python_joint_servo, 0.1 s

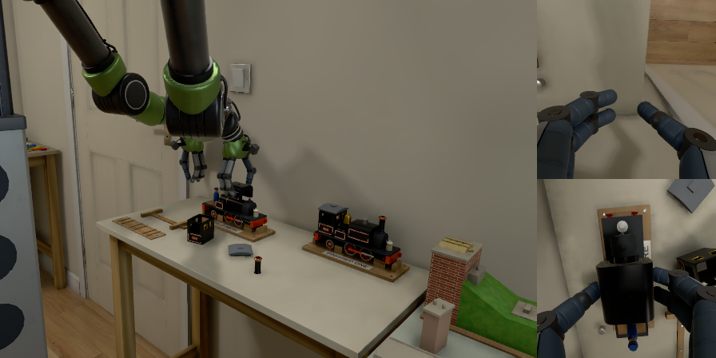R joints -41 31 60 -32 -67 -135, 575 127 116, -2 -13 -99, -100 0 2, 49, tips 0 -33 145, 12 33 146, -12 33 146. L joints 12 32 54 -40 -77 -99, 643 411 85, -1 0 -100, 6 100 0, 22, tips 0 21 146, 12 -19 146, -12 -19 146. Torso joints 712. Base. Camera -269 -682 452, 74 62 -25, 65 -76 4
right.servo_j([-0.724, 0.538, 1.054, -0.562, -1.171, -2.357])
right.gripper.move(0.049)
right.move_thumb(0.000, -0.033, 0.145)
right.move_index(0.012, 0.033, 0.146)
right.move_middle(-0.012, 0.033, 0.146)
left.servo_j([0.209, 0.557, 0.935, -0.693, -1.337, -1.732])
left.gripper.move(0.022)
left.move_thumb(0.000, 0.021, 0.146)
left.move_index(0.012, -0.019, 0.146)
left.move_middle(-0.012, -0.019, 0.146)
torso.move(0.712)
base.move(0.000, 0.000, 0.000)

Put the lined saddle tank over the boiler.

right.servo_j([-0.724, 0.539, 1.014, -0.571, -1.137, -2.333])
right.gripper.move(0.034)
right.move_thumb(0.000, -0.023, 0.143)
right.move_index(0.012, 0.023, 0.145)
right.move_middle(-0.012, 0.024, 0.145)
left.move_thumb(0.000, 0.020, 0.145)
